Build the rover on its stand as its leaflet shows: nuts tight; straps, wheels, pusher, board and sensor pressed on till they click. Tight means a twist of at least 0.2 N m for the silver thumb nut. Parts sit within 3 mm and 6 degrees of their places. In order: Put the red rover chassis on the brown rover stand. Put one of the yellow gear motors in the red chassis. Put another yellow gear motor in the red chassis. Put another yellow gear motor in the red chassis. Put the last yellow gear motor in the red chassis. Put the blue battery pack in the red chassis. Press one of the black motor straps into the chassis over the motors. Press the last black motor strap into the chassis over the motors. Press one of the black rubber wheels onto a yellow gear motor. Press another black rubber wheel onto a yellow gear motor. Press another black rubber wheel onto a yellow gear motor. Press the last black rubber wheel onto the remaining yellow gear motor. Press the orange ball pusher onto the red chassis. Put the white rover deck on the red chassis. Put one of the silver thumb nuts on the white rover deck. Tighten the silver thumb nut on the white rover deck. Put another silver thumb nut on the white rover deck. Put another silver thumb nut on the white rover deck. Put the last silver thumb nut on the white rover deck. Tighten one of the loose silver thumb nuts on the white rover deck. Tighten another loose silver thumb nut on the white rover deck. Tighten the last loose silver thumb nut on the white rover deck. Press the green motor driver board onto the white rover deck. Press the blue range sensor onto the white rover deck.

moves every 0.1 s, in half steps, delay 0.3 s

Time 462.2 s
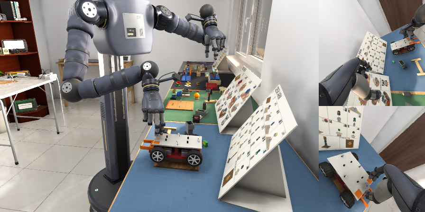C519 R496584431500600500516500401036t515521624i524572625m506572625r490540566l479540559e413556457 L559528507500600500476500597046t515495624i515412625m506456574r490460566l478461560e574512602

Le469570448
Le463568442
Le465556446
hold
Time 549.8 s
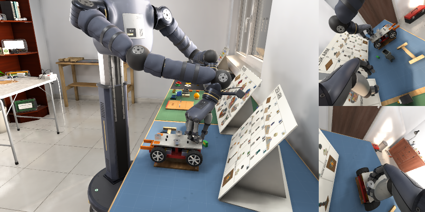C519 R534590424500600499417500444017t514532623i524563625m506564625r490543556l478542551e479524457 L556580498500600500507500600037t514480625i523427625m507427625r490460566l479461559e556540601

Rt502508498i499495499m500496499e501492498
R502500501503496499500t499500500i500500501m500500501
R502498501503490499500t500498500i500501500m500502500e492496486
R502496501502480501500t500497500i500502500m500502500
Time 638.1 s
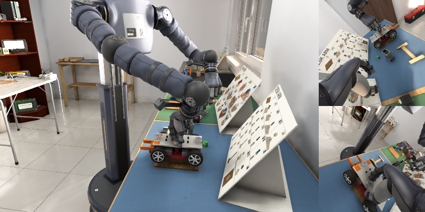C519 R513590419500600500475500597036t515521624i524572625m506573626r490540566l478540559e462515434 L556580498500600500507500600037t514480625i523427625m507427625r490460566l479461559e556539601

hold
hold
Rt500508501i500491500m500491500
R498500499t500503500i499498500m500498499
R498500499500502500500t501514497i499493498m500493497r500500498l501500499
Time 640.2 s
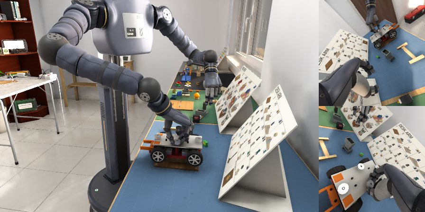C519 R513590419499600500596501528016t515533623i525564625m506564624r490540558l479540553e419514421 L556580498500600500507500600037t514480625i523427625m507427625r490460566l479461559e556539601

R502502501500562500500t503517494i498491497m500492497r500501499l500501499
R500502500500562500500r500501499
R500502500500570500500
R502502501500588500500
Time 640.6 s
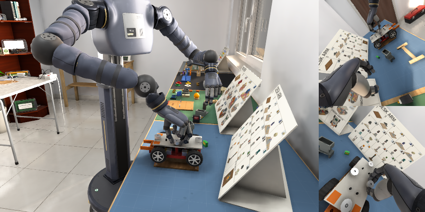C519 R513590419500600500598500478016t515532624i524564625m506564624r490542557l478541551e414515422 L556580498500600500507500600037t514480625i523427625m507427625r490460566l479461559e556539601

R502502501500602500500t502519494i498490497m500491497r500501500e543556529
R502502501499608502500
R503502499499608502500
R503502499499608502500e588544540
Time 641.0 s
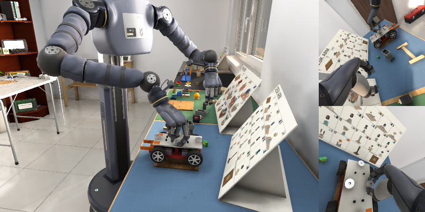C519 R513590419500600501573500432016t515532623i524564625m506564624r490542556l478542551e415523425 L556580498500600500507500600037t514480625i523427625m507427625r490460566l479461559e556539601

R503502499499608502500
R503502499501608503500t503518494i499492498m500493497
R502502501501590503500e584516542
R502502501500548504500t503517494i499493498
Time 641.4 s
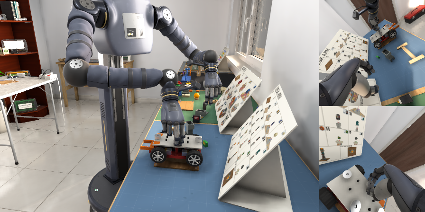C519 R513590419501600500491500400016t514532624i523563625m506563625r490543556l478542551e435536435 L556580498500600500507500600037t514480625i523427625m507427625r490460566l479461559e556539601

R500502500501514503500
Rt503516495
hold
hold
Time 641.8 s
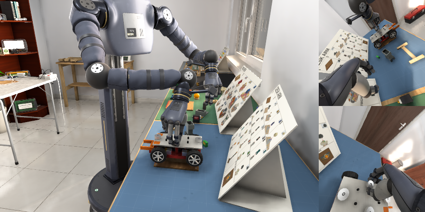C519 R514590419500600500451500413017t514532624i524563625m506564625r490543556l478542551e445538441 L556580498500600500507500600037t514480625i523427625m507427625r490460566l479461559e556539601

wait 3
Rt502510497i499495498m500496498
R500500500500498500500t500502500i500499500m500499500
R500498500500492500500t500499500i500501500m500501500
R500496500500478500500t500498500i500502500m500502500
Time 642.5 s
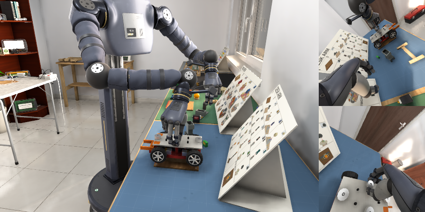C519 R514590419500600500451500413017t515532624i524564625m506564624r490543556l478542551e445538441 L556580498500600500507500600037t514480625i523427625m507427625r490460566l479461559e556539601

R500498500500444500500t500497500i500504500m500504500
R498498499500410500500t500493500i500506500m500506500r500499501l500499501
R496500500500394500500t500492500i500506500m500508500r500498504e408466451
R496500500501390498500m500504500l501498505
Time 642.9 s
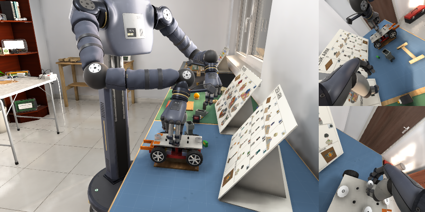C519 R514590419500600500464500407021t515530624i524566625m506566625r490543556l478542551e444538440 L556580498500600500507500600037t514480625i523427625m507427625r490460566l479461559e556539601

R498500499501390498500r500499507l501499504
R500500500501390498500e426446464
R498498499501394498500r500500504l501499503
R498498499503402499500r500500502e466434467
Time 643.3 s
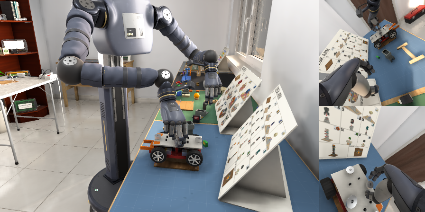C519 R513590419499600500541500409036t515522624i524572625m506573625r490541560l479540554e426531431 L556580498500600500507500600037t514480625i523427625m507427625r490460566l479461559e556539601

R498498499503416499500r500500502l500499502
R500496496501434498500l500500502
R500498496501444498500
R500498496501446498500
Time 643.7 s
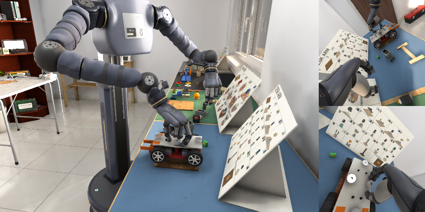C519 R513590420499600500593501463036t515521624i524572625m506573625r490540565l479539558e414519423 L556580498500600500507500600037t514480625i523427625m507427625r490460566l479461559e556539601

R500498496501446498500
R501498498500444500500
R502498501500444500500
R502500501500442500500e522536514
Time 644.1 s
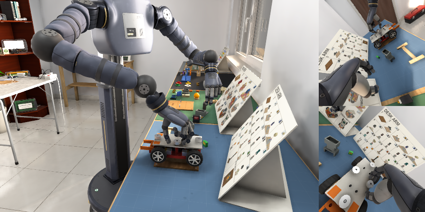C519 R513590419500600500600500506036t515521624i524572625m506572625r490541566l479539559e415511420 L556580498500600500507500600037t514480625i523427625m507427625r490460566l479461559e556539601

R503500499500426500500e541550521
R500502500502408501500
R502500501502396501500
R503498499500390500500
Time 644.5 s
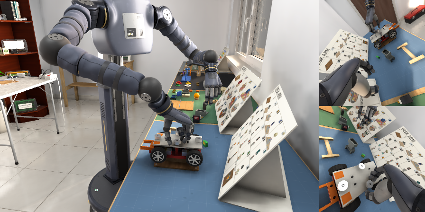C519 R513590418500600499583501555036t515521624i524572625m506572625r490541566l479539559e423517422 L556580498500600500507500600037t514480625i523427625m507427625r490460566l479461559e556539601

R503500499500390500500
R503500499499390502500
R503498499499416502500e612474547
R501500498497452501500
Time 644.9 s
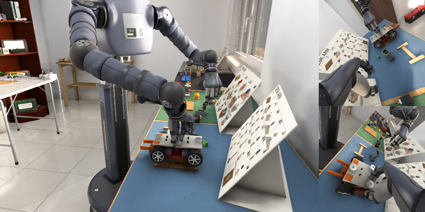C519 R513590419501600501518499598036t515521624i524572625m506572625r490541566l479539559e447518428 L556580498500600500507500600037t514480625i523427625m507427625r490460566l479461559e556540601

R498500496497478501500
R497502498499492502500
R499500497
hold
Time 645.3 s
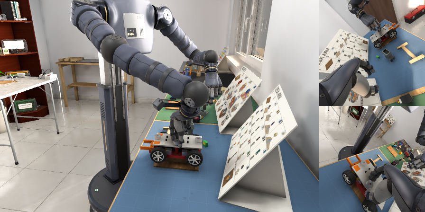C519 R514590419501600501477500597036t515521624i524572625m506572625r490541566l479539559e462515434 L556580499500600500507500600037t514480625i523427625m507427625r490460566l479461559e556539601

hold
hold
hold
hold
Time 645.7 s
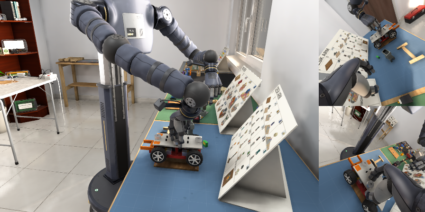C519 R514590418500600501475499597036t515521624i524572625m506572625r490541566l479539559e463515435 L556580498500600500507500600037t514480625i523427625m507427625r490460566l479461559e556539601

R500500500
Rt500501500i500499500
Rt500509500i500491500m500491500
Rt500511500i500489500m500489500
Rt500502500i499500500m500500501
R500500500500502500500t501510498i499496499m500497499r500500498l500501499
